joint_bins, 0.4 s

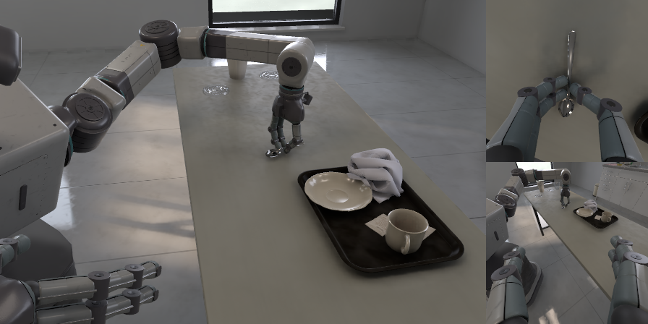R joints 103 35 -27 96 126 -92 60, 629 -90 291, -19 89 -42, 97 23 4, 126, tips 0 -75 146, 12 74 147, -12 74 147. L joints 78 112 -51 92 -78 94 -31, 446 650 18, -7 2 -100, 96 -26 -7, 2, tips 0 12 145, 12 -7 147, -12 -6 147. Torso joints 38. Camera 923 -252 592, -47 71 -53, 82 57 2

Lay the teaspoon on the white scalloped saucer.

127 128 128 128 128 128 127 255 128 128 128 128 128 128 128 128 128 134 125 136 124 124 141 128 0 128 128 128 128 128 128 128 128 128 129
